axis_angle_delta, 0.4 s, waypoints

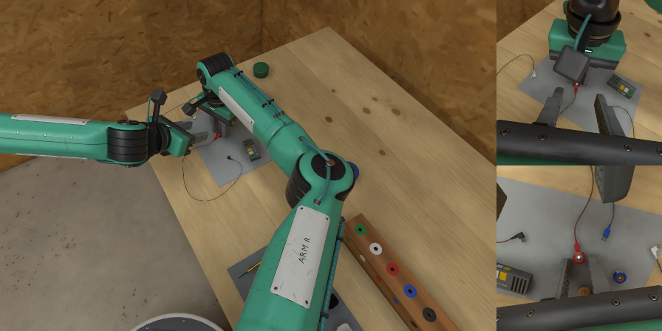R 724 -131 18, -8 4 -100, 52 85 -1, 26. L 653 -86 106, 66 -41 -63, -53 -85 0, 45. Camera 190 -278 725, 51 7 -86, 9 -100 -2

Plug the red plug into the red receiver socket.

right position: -0.1 -0.7 5.1; rotation: 0.28 0.96 -0.09 0.1; gripper: 4.4
left position: 0.0 0.0 0.0
